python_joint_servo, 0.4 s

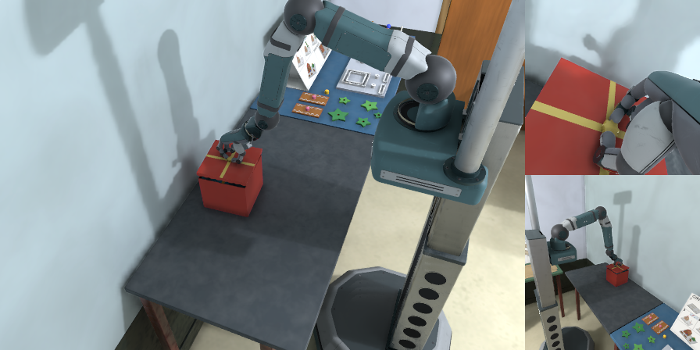R joints -2 63 106 -29 16, 615 39 174, 8 17 -98, 98 -20 4, 6, tips 18 31 107, 19 61 108, 7 44 63. Torso joints 905. Base. Camera 55 996 1213, 30 -64 -71, -92 -38 -4
arm.servo_j([-0.028, 1.092, 1.849, -0.508, 0.286])
arm.gripper.move(0.006)
arm.move_thumb(0.018, 0.031, 0.107)
arm.move_index(0.019, 0.061, 0.108)
arm.move_middle(0.007, 0.044, 0.063)
torso.move(0.905)
base.move(0.000, 0.000, 0.000)

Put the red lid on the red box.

arm.servo_j([-0.026, 1.105, 1.834, -0.509, 0.284])
arm.gripper.move(0.000)
arm.move_thumb(0.018, 0.034, 0.105)
arm.move_index(0.019, 0.056, 0.106)
